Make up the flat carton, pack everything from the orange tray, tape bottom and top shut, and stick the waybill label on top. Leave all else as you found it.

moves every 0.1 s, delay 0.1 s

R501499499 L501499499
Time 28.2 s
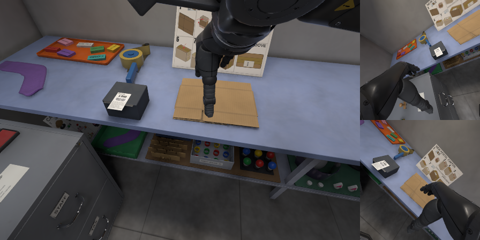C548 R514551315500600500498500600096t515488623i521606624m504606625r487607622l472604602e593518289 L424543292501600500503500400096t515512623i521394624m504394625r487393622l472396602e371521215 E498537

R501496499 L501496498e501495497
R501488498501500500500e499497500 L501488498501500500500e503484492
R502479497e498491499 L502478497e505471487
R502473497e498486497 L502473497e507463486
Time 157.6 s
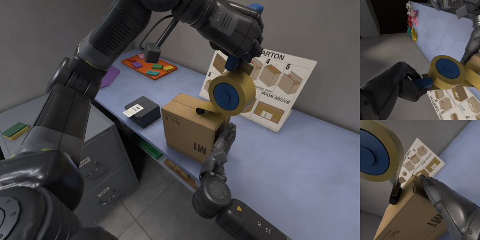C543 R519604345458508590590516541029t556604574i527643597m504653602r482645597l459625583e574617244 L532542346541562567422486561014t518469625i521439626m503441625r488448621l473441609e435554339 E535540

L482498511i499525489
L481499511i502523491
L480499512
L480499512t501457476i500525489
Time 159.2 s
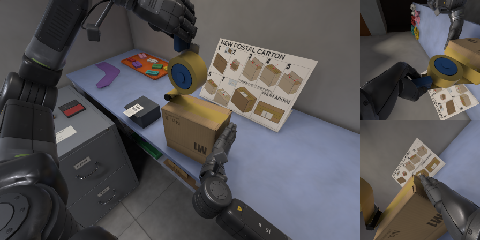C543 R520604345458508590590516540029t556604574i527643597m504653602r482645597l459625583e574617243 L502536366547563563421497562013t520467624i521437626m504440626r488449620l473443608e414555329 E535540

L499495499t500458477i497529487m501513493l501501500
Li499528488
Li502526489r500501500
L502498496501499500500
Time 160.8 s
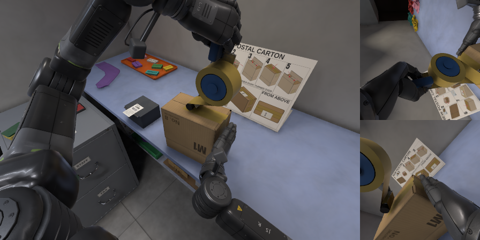C543 R519603345458508590590516540029t556604574i527643597m504653602r482645597l459625583e573617244 L524540352533560573413489548012t521468624i523437626m505443624r489449620l474443608e428553337 E535540

L494505502
L492504503t502457476m500508495r500502499l502500500
L491503506
L491502507
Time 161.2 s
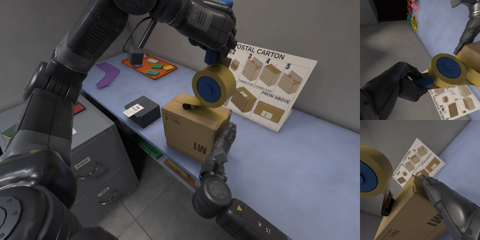C543 R519603345458508590590516541029t556604574i527643597m504653602r482645597l459625583e574617244 L521541354533559574413488548013t519468624i523438626m504443624r489449620l474441609e425554336 E535540

L491502507
L491502506
L491502506t504457476m501509496l501500500
L491501506
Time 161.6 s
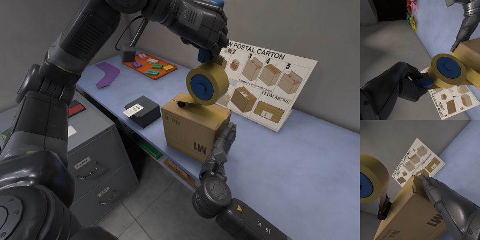C543 R519603345458508590590516541029t556604574i527643597m504653602r482645597l459625583e574617244 L518541356533559574413488548013t519468624i523438626m504443624r488449620l474441609e422554334 E535540

L494502504
L498502501
hold
Lt505457476m501508496
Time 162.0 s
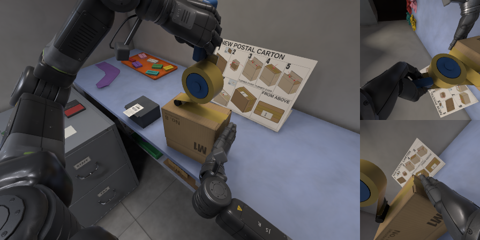C543 R519603345458508590590516541029t556604574i527643597m504653602r482645597l459625583e574617244 L516541358533559574413488548013t520468624i523438626m505443624r488449620l474441609e420555333 E535540

hold
L499502500499498500500
L497502502499494499500
L495502503499492499500
L495501503499492499500
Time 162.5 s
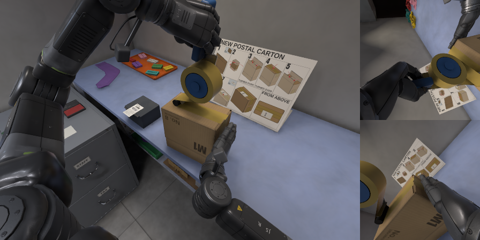C543 R519603345458508590590516541029t556604574i527643597m504653602r482645597l459625583e574617244 L514541359528558577410488542013t520468624i523438626m505443624r489449620l474441609e420554333 E535540

L494502504499494499500t506456475r500501500l502501499
L494502504498495499500
L493502504498497499500
L493502504r500503499l501499500
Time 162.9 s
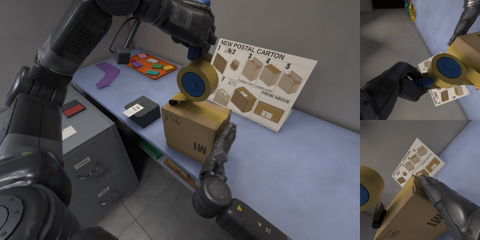C543 R519603345458508590590516541029t556604574i527643597m504653602r482645597l459625583e574617244 L511541361524558578408489536013t520468624i523438626m505443624r488448620l475441608e418554332 E535540

L493502505
L493502505
L491498507498500498500t506456475m500507496r500501499
L488491509496500495500
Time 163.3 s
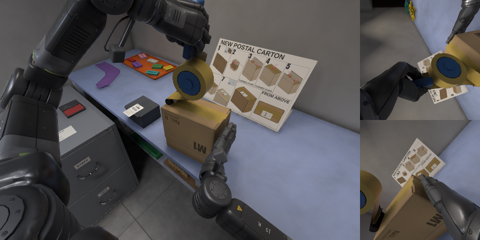C543 R519603345458508590590516541029t556604574i527643597m504653602r482645597l459625583e574617244 L508540363524558578408489536013t520468624i523438626m505443624r488449620l475440608e416554331 E535540

L485485510495500493500
L483482510495500492500t506457475i497529487m501508496r501503499l498498501
L487483507497500494500t506458476r500502499
L493489502
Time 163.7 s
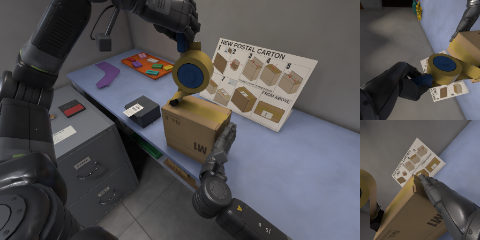C543 R520603345458508590590515541029t556604574i527643597m504653602r482645597l459625583e574617244 L502535367529561574407500537009t530461622i520433627m504442625r488451619l473439609e412554328 E535540

Lt500463479m501510495l499501500
R501499499 Lt495469482i500535485
L501498498t492471484l500502500
Lt491474487i501531488m500507496r500500501
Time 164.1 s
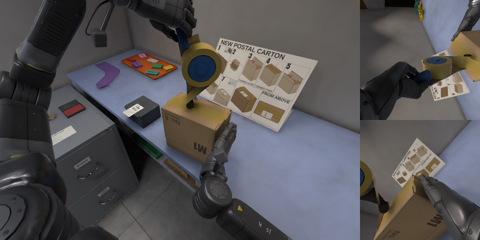C543 R519603345458508590590516541029t556604574i527643597m504653602r482645597l459625583e574617244 L502535367529561574407500537005t533458621i520432627m505444625r488451619l472440609e412554328 E535540

Lt489478490i500529489m500506496r500499501l500502500
Lt488481492i502525491r500498501
L501498498500500499500t487484494i503522493r500497501
Li501523492m501504497l500501500
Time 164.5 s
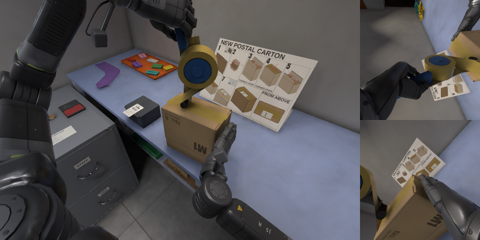C543 R519603345458508590590516541029t556604574i527643597m504653602r482645597l459625583e574617244 L502535367529561574407500537010t528463623i518434627m504443625r488448620l472442609e412554328 E535540

Lt491480492m501504498
Lr500501500
L500497498m500503499r500501500l501501500
Lt494477491i499520493
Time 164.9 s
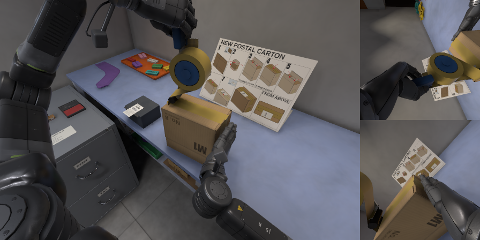C543 R519603345458508590590516541029t556604574i527643597m504653602r482645597l459625583e574617244 L502535367529560574407500537013t525467624i521436626m505443625r488449621l472443609e412554328 E535540

Li499519493r500499500
L491496504497502497500t496471488i499522492m500504498l500501500
Re497502498 L474493515492507491500t496470487
R500498499 L461494524489509486500m500505498r500501499
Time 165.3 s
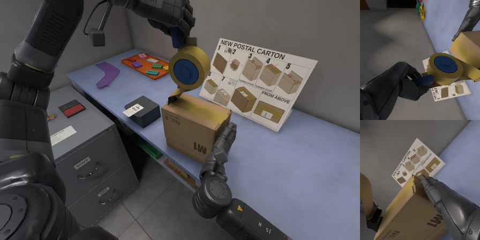C543 R519604345458508590590516541029t556604574i527643597m504653602r482645597l459625583e573617243 L496534371538563568410510542012t524467624i518435626m505442625r488448621l473444609e408555326 E535540

R499497499 L457498526488508482500m500505497l500501500
R500495498 L460505524487505481500r500501500
R501494498 L463511523487503481500
R501494498 L465515522487501481500
